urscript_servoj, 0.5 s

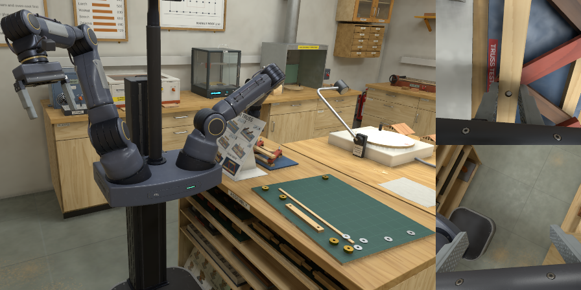R joints 25 -25 -7 95 2 89 -66, 254 -389 441, 35 20 -91, 50 -86 0, 110. L joints 85 38 -54 95 58 54 20, -157 597 68, 1 6 -100, 0 100 6, 25. Torso joints 588. Base. Camera 1236 -487 675, -80 50 -33, 51 86 4
servoj([0.4413, -0.4390, -0.1261, 1.6527, 0.0326, 1.5526, -1.1526]) # right
rq_move(0) # right
servoj([1.4766, 0.6612, -0.9398, 1.6556, 1.0076, 0.9507, 0.3476]) # left
rq_move(196) # left
set_torso([0.588])
set_base([0.000, 0.000, 0.0000])

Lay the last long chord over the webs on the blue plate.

servoj([1.4831, 0.6801, -0.9358, 1.6448, 1.0064, 0.9523, 0.3523]) # left
rq_move(225) # left
